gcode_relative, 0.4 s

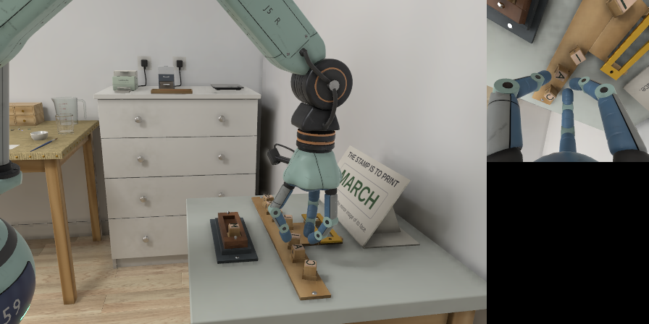R 495 142 58, -1 0 -100, 96 26 -1, 23, tips 0 -36 146, 10 5 146, -10 5 146. Base. Camera 428 -441 351, -7 96 -28, 100 8 2

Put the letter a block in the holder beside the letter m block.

G91 G1 X0.2 Y-0.2 Z-8.9 A-0.2 B-0.1 C-0.2 S22.8
